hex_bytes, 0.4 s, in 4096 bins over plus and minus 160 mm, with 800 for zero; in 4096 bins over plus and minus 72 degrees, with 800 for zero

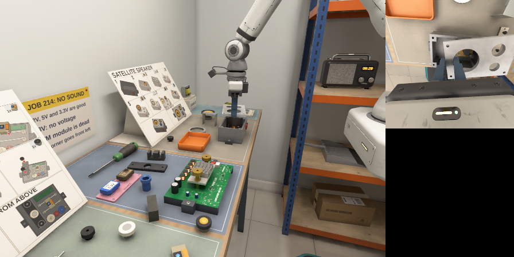R 153 251 832, 0 100 0, 17 0 99, 16. Base. Camera 357, 0 35 94, 100 1 0

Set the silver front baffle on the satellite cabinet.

86C6C08D07FA7FD8E7F0D800800800
